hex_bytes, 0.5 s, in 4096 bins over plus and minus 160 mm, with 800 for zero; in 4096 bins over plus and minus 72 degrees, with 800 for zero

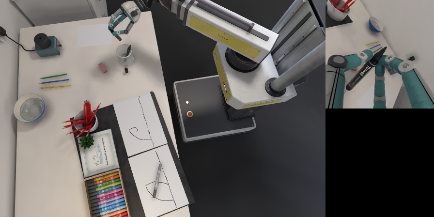R -219 789 610, -77 30 -56, -63 -26 73, 9, tips 0 -22 147, 2 4 146, -10 6 145. Camera 1804, 1 96 29, 100 -1 0

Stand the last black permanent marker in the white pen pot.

5997558C48097E07FFFFF800800800800800800800800800
